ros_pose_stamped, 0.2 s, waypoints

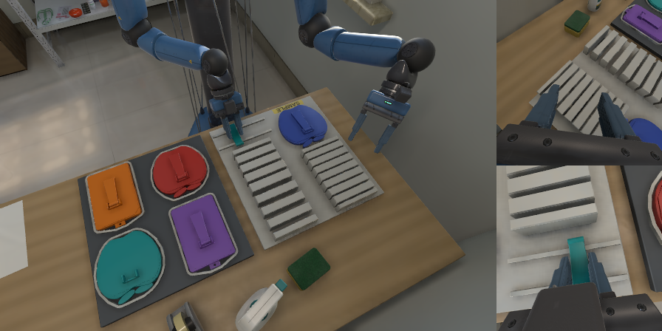R 389 -40 36, 54 7 -84, 14 -99 0, 28. L 614 258 168, 45 -52 -73, -77 -64 -2, 60. Base. Camera 901 -142 741, -47 14 -87, 29 96 0
right_pose: {position: {x: 0.3892, y: -0.0398, z: 0.0356}, orientation: {x: -0.957, y: -0.065, z: -0.282, w: 0.020}}
right_gripper: {position: 0.0279}
left_pose: {position: {x: 0.6137, y: 0.2582, z: 0.1684}, orientation: {x: 0.840, y: -0.400, z: 0.336, w: 0.147}}
left_gripper: {position: 0.0597}
base: {forward: 0.0000, left: 0.0000, turn_left: 0.000}

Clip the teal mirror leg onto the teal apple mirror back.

right_pose: {position: {x: 0.3922, y: -0.0418, z: 0.0563}, orientation: {x: -0.955, y: -0.066, z: -0.287, w: 0.017}}
right_gripper: {position: 0.0000}
left_pose: {position: {x: 0.6139, y: 0.2581, z: 0.1682}, orientation: {x: 0.840, y: -0.400, z: 0.336, w: 0.147}}
base: {forward: -0.0001, left: 0.0001, turn_left: 0.000}
